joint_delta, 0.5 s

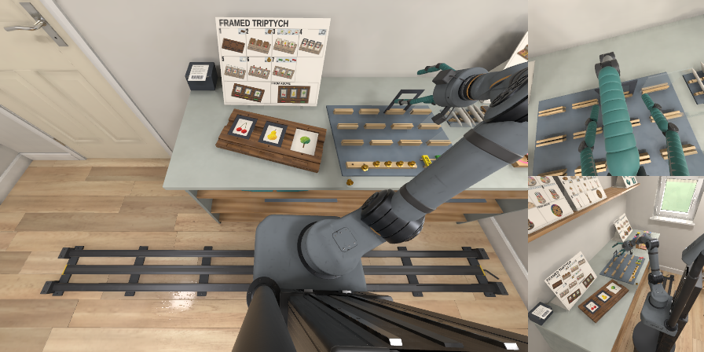R joints 63 -19 20 98 48 46 -128, 611 -381 122, 77 2 -64, 34 -86 39, 113. Torso joints 549. Base. Camera 4 171 564, 47 1 -89, 3 -100 0

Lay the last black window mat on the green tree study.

R483502531481510480505500 B500500500
